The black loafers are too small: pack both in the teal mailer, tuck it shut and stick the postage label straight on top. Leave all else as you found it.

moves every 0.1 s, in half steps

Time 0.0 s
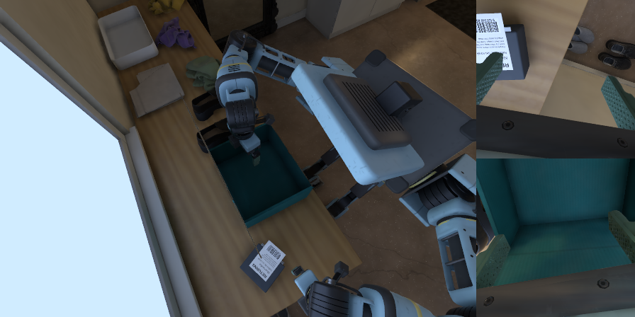C565 R491676337501600500555500417110e488636413 L531688231501600500554500416110e606644217

hold
B498498499
B494492496
B488485491
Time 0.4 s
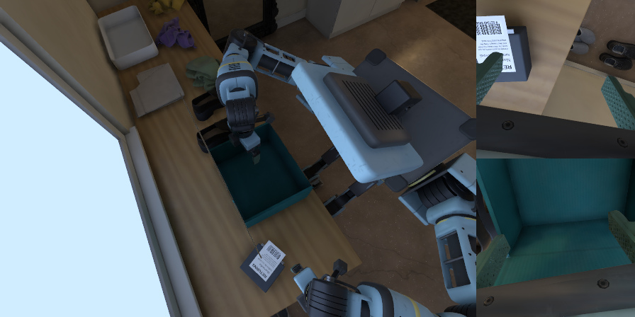C565 R491676338501600500555500416110e489636415 L530689233501600501554500416110e606644219

B483478487
B479473484
B476469482
B474468481
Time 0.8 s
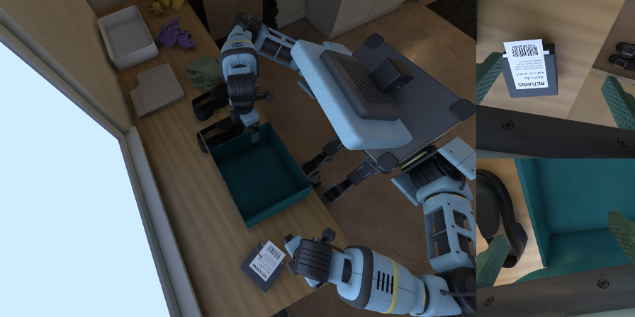C565 R492676362501600500550500413110e493636435 L526688254501600501549500413110e601644233

B474468481
B476471482
B480475485
B484480488
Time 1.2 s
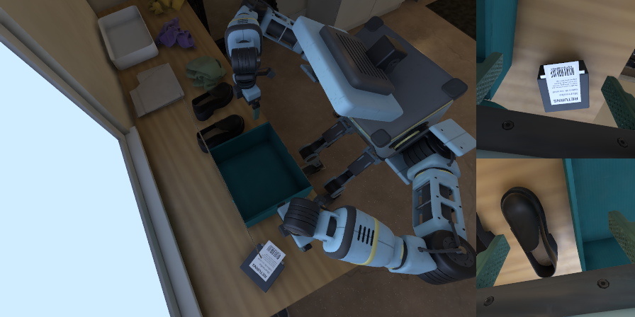C565 R494676383501600500546499411110e499636458 L523688273501600500545500411110e596644251

B489487492
B495494496
hold
hold
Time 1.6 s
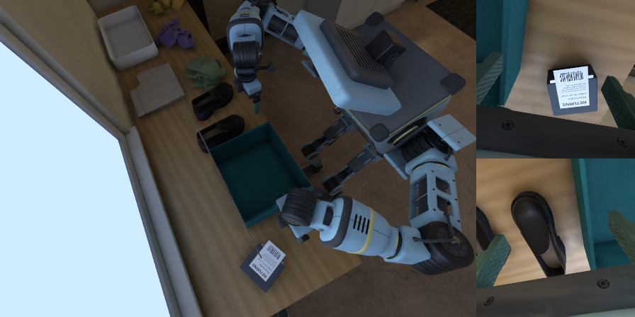C565 R495676389501600500545500411110e502636464 L522688279501600500544500410110e595644256

hold
hold
hold
hold
hold
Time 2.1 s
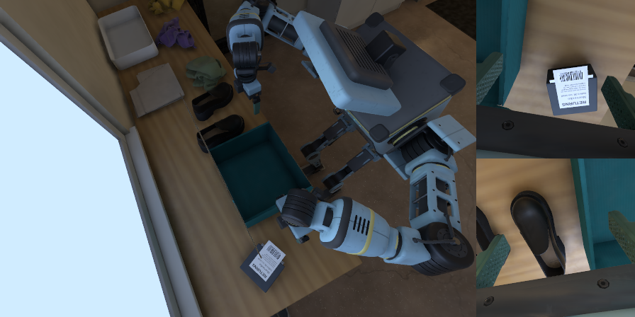C565 R495676389501600500545500411110e501636464 L522688279501600500544500410110e595644256

R471524506495494507500
R444548514492488512500
R433558520491486514500
R430558519491484516500
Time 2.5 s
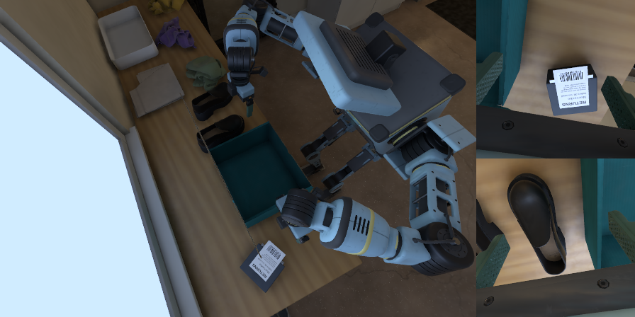C565 R485685391494600495551499414110e501642469 L522688279501600500544500410110e595644256

R432558516491484516500
R434556516491486516500e502534528
R434556516491486516500e504532528
R438552515491486514500e506528527
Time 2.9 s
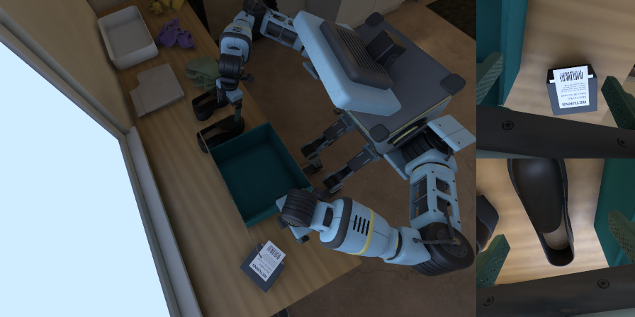C565 R472695394485598488559499420110e501650475 L522688279501600500544500410110e595644256

R461534510494490509500e504520518
hold
R500498500
hold
